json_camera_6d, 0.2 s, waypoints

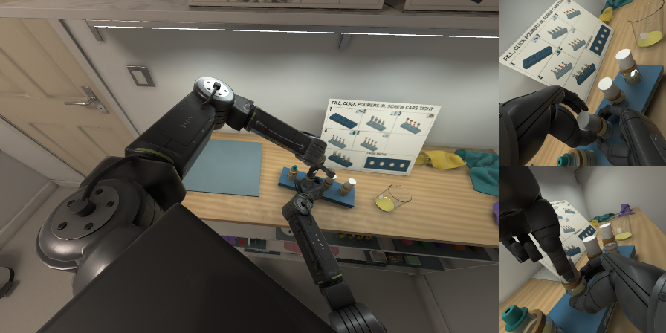R 248 54 683, 2 -42 91, 100 2 -1, 29, tips 13 17 104, 20 58 105, 6 58 105, -8 36 47, -18 35 42. L 245 19 647, -2 63 78, -69 56 -46, 33, tips 12 -16 104, 20 -62 105, 6 -62 106, -8 -34 55, -18 -33 49. Base. Head 36 52. Camera 1481, 0 -61 -79
{"right": {"position": [0.248, 0.054, 0.683], "rotation": [0.014, -0.906, -0.423, 1.000, 0.021, -0.012], "gripper": 0.029, "thumb": [0.013, 0.017, 0.104], "index": [0.020, 0.058, 0.105], "middle": [0.006, 0.058, 0.105], "ring": [-0.008, 0.036, 0.047], "little": [-0.018, 0.035, 0.042]}, "left": {"position": [0.245, 0.019, 0.647], "rotation": [0.726, 0.543, -0.422, -0.687, 0.559, -0.464], "gripper": 0.033, "thumb": [0.012, -0.016, 0.104], "index": [0.020, -0.062, 0.105], "middle": [0.006, -0.062, 0.106], "ring": [-0.008, -0.034, 0.055], "little": [-0.018, -0.033, 0.049]}, "base": [0.000, 0.000, 0.000], "head": [0.626, 0.910]}

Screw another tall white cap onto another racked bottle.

{"right": {"position": [0.248, 0.054, 0.683], "rotation": [0.009, -0.903, -0.429, 1.000, 0.014, -0.009], "gripper": 0.014, "thumb": [0.015, 0.047, 0.094], "index": [0.018, 0.043, 0.100], "middle": [0.005, 0.043, 0.099], "ring": [-0.008, 0.036, 0.047], "little": [-0.018, 0.035, 0.042]}, "left": {"position": [0.247, 0.017, 0.646], "rotation": [0.914, 0.321, -0.248, -0.406, 0.719, -0.564], "gripper": 0.033, "thumb": [0.013, -0.016, 0.104], "index": [0.020, -0.062, 0.105], "middle": [0.006, -0.061, 0.106], "ring": [-0.008, -0.034, 0.056], "little": [-0.017, -0.033, 0.049]}, "base": [0.000, -0.001, -0.001], "head": [0.626, 0.910]}
